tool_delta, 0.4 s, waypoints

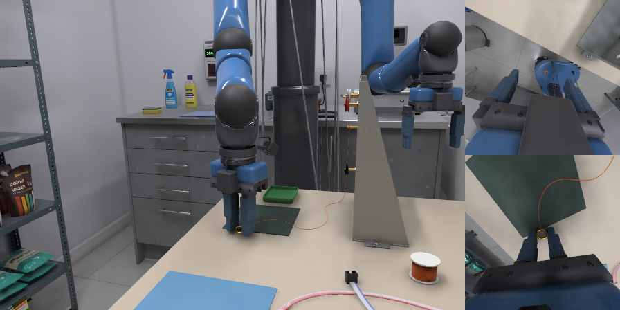R 4 292 640, 0 100 0, 81 0 -59, 24. L 442 188 822, 0 100 0, -100 0 6, 94. Base. Camera 308, -1 24 97, 100 4 0

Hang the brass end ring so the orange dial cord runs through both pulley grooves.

R532520404469519534476 L500500500 B500500500
